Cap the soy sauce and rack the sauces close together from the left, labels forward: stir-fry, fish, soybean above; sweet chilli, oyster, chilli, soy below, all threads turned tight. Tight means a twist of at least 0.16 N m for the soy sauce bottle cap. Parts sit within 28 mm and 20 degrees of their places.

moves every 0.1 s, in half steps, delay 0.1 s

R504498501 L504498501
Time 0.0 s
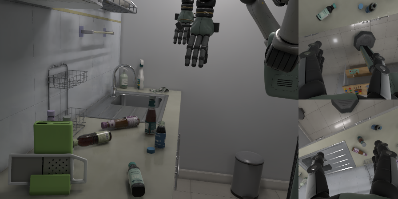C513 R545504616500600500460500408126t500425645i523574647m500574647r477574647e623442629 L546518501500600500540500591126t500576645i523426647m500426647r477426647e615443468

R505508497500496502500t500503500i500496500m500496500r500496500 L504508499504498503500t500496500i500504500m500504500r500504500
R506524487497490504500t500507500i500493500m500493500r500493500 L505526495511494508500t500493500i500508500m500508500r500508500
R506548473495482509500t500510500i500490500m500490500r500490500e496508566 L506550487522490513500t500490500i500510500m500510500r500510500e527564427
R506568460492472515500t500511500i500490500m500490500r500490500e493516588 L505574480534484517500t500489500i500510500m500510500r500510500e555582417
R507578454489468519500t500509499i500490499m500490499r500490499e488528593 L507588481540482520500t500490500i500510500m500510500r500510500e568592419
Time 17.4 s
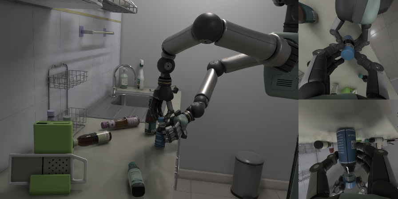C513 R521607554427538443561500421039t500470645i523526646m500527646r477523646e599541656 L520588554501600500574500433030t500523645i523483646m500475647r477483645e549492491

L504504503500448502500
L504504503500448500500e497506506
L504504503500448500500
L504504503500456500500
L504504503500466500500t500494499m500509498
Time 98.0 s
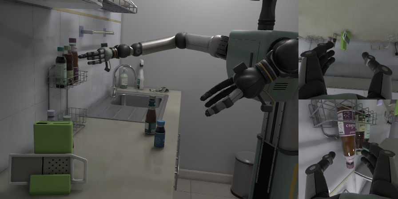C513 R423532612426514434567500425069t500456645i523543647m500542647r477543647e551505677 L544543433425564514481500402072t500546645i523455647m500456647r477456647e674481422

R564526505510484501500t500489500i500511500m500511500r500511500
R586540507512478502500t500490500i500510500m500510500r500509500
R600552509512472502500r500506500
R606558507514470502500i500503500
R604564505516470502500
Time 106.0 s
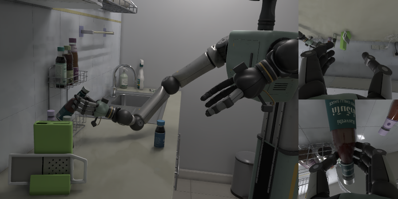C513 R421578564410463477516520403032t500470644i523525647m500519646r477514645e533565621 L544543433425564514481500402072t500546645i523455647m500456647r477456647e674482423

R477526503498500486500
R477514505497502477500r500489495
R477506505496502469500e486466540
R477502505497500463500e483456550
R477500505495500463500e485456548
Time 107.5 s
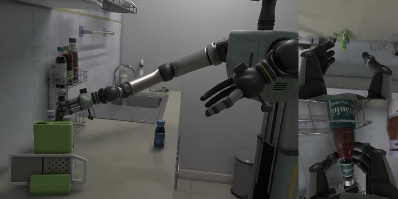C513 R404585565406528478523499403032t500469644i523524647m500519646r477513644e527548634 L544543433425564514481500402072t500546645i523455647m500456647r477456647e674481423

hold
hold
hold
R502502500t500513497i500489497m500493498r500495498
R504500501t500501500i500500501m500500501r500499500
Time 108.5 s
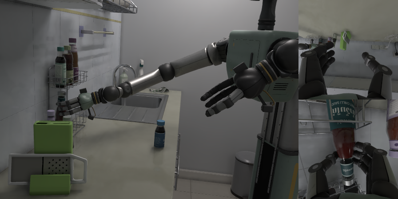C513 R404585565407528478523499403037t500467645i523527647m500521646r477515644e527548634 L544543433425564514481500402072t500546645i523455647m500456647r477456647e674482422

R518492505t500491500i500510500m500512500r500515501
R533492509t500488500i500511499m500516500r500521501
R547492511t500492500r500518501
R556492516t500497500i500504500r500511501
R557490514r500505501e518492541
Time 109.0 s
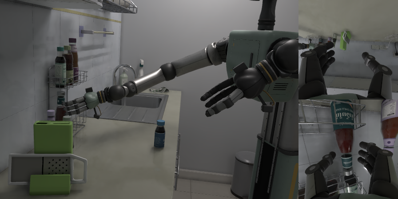C513 R414584567407528478523499403062t500457645i523538646m500536646r477536646e531548643 L544543433425564514481500402072t500546645i523455647m500456647r477456647e674482423

R549494513t500502500
R533494509t500503500
R518498505
hold
hold
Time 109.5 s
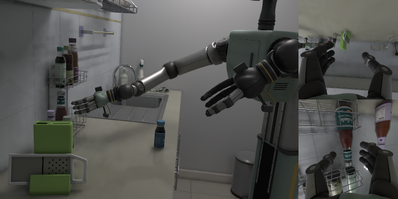C513 R421583569407528478523499403060t500459645i523538647m500537646r477538647e533547648 L544543433425564514481500402072t500546645i523455647m500456647r477456647e674482422

hold
hold
hold
hold
R500498502
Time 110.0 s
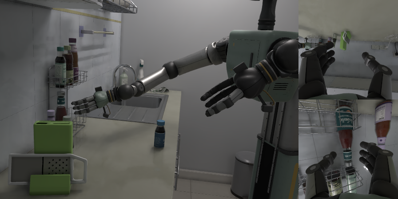C513 R421583569407528478523499403060t500459645i523538647m500537646r477538647e533547648 L544543433425564514481500402072t500546645i523455647m500456647r477456647e674481422

hold
hold
hold
R517494509506492503500 L492510511503500507500t500503500i500497500m500496500r500496500
R536490517513482506500 L477522521508502515500t500507500i500493500m500492500r500493500
R563480527521470505500 L459540534514504526500t500510500i500490500m500490500r500490500
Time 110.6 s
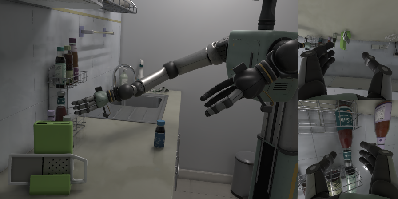C513 R423582570407527475526503404060t500460645i523538647m500537646r477538647e535545653 L543545434423561516481501402074t500547645i523454647m500455647r477455647e673484421

R584468531526460502500 L441556546519504537500
R599454531529454494500 L427564556520502541500i500496500
R605446526530450486500 L421568559522502544500
R607440516529450478500 L414566562520502541500
R606440507530454472500 L412560562517500537500
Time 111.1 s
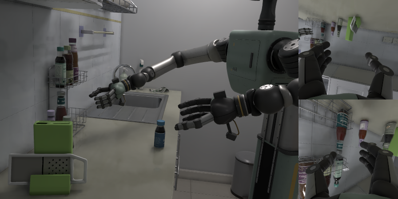C513 R448573576423541450561523424060t500460645i523538647m500537646r477538647e549526674 L524559448408528527475511404092t500556645i523446647m500446647r477446647e651507407

R609436502531456466500e513430522 L407550567514496528500
R609436502532458462500 L405540569509494520500
R608434508532464462500 L403534571501492510500
R609436516532470462500 L402532573494490499500
R605438526531478466500 L406534573489490490500
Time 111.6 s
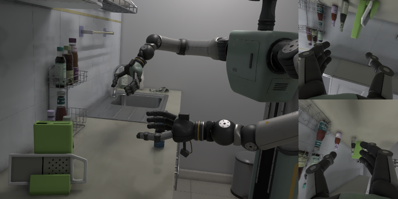C513 R477557578461574445589516458060t500460645i523538647m500537646r477538647e549512676 L497571466403508525477514404092t500556645i523446647m500446647r477446647e620536408

R601440531531484470500e477448480 L413538570486488486500e393554539
R584450531526490477500e486442484 L427536558488490486500
R565462526519494483500e493454491 L441530546490494488500
R557468523516496484500e499452494 L446530539491494491500
R547470521514496488500e507446495 L437534541493494493500
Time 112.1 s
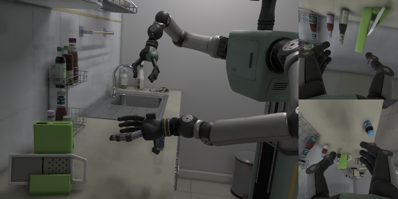C513 R500546585484590460596504471060t500460645i523538647m500537646r477538647e548499674 L477581481403520516485506401092t500556645i523446647m500446647r477446647e597547418

R540474518511496492500e512448498 L420542549493496495500
R529484512507498493500e508464497 L408542551492498499500
Re503480496 L408538547495498503500
R504498503 L426530538497498504500
L450518525
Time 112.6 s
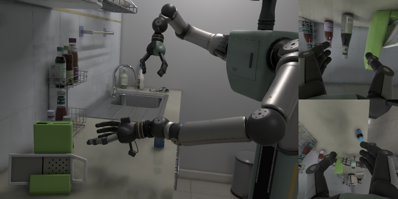C513 R507542589490594467596500472060t500460645i523538647m500537646r477538647e550491674 L454592493403522511489501401092t500556645i523446647m500446647r477446647e578556436

L474508512500500502500
hold
hold
hold
hold
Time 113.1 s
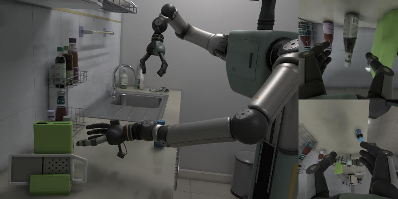C513 R507542589490594467596500472060t500460645i523538647m500537646r477538647e550491674 L448594496403521511489500401092t500556645i523446647m500446647r477446647e575557440

hold
hold
R503498494 L503496496
hold
hold
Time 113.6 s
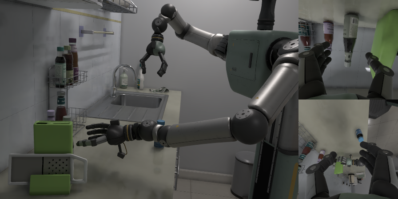C513 R507542589490594467596500472060t500460645i523538647m500537646r477538647e550491674 L448594496403521511489500401092t500556645i523446647m500446647r477446647e575557439

hold
hold
L484500500500502500500t500494500i500501500m500502500r500501500
L462502500500504500500t500491500i500505500m500505500r500505500
L439502501500506502500t500488500i500508500m500509500r500508500
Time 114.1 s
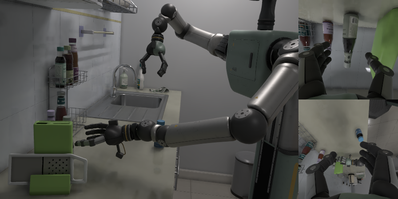C513 R507542589490594467596500472060t500460645i523538647m500537646r477538647e550491674 L444594496403521512487500401087t500552645i523447647m500448647r477447647e573557442

R502500498 L431504502500508502500t500490500i500511500m500511500r500511500
L445504504i500512500m500511500r500512500
L467500503i500512500m500512500r500512500
L488498500t500496500i500512500m500512500r500511500
Lt500495500i500511500m500512500r500511500
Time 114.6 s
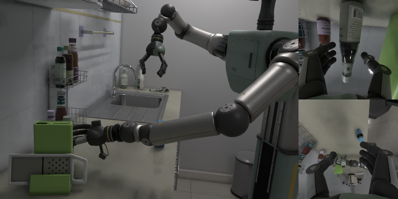C513 R506542589490594467596500472060t500460645i523538647m500537646r477538647e550491674 L431595497403520516484500401061t500543645i523463647m500464647r477463647e565556450

Lt500492500i500512500m500512500r500512500
Lt500490500i500512500m500512500r500512500
Lt500489500i500500499m500512500r500512500
Lt500488500m500505500r500507500
Lt500500499m500501500r500506500
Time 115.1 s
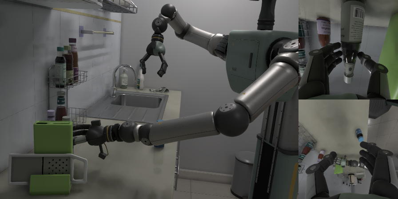C513 R507542589490594466596500472060t500460645i523538647m500537646r477538647e550491674 L431595497403520516484500401037t500532645i523471646m500477648r477479647e565556450

Lt500496499i500504500m500505498r500502499
Lt500486496i500511499m500513496r500507497
Lt500475492i500516497m500517495r500511496
L502496498t500472490i500515496m500518494r500512496
L502488498t500472490i500515496m500519494
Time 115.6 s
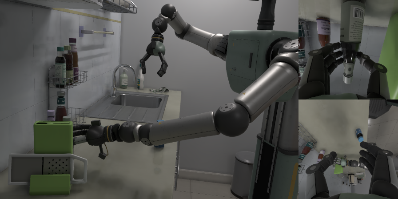C513 R507542589490594467596500472060t500460645i523538647m500537646r477538647e550491674 L431595497403521516484500401035t500531645i523474646m500478647r477483646e565556450

L504476501500502500500
L510462514500510502500
L522454528499518504500i500515496
L540460546499530504500e507476469
L552468562499542504500e505474468
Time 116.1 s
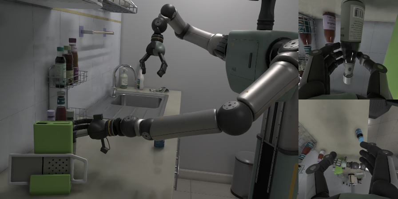C513 R507542589490594466596500472060t500460645i523538647m500537646r477538647e550491674 L436588503406519528471499404035t500530645i523474646m500478647r477483646e567552444

L557480565500548502500e506476473
L557488565500552502500e501478480
L556494561498552502500
L552496556498552500500
L548498556500554498500
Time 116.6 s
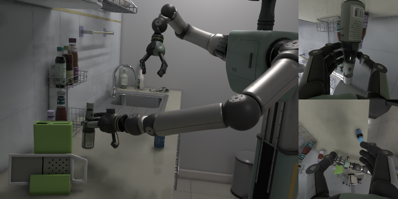C513 R507542589490594467596500472060t500460645i523538647m500537646r477538647e550491674 L451586521428520567432497427035t500530645i523474646m500478647r477483646e567546439

L545500555500554498500
L544500557500554498500
L543500555500552498500
L543502549500550498500
L543502539500544498500
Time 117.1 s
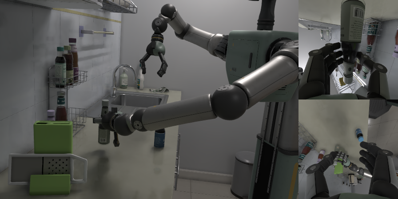C513 R507542589490594467596500472060t500460645i523538647m500537646r477538647e550491674 L463587536468521593405499468035t500530645i523474646m500478647r477483646e558541448

L536500528502534500500
L526500516502522500500
L516500504500512500500
hold
hold
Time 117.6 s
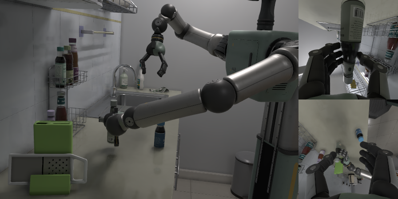C513 R507542589490594467596500472060t500460645i523538647m500537646r477538647e550491674 L469588540486520597401500486035t500530645i523474646m500478647r477483646e554539454

hold
L504502501
L508510503498498502500
L510520503
L512526502498498502500
